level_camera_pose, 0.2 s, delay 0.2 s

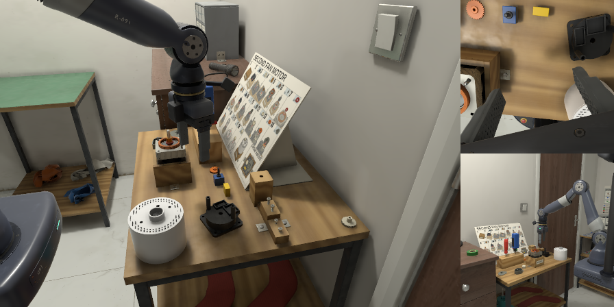R -86 318 584, 0 100 1, 59 1 -80, 80. Base. Camera 468, -1 50 87, 100 1 0
R478579396500600501559501420080 B500500500

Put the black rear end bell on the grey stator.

R492590378500600501553500415080
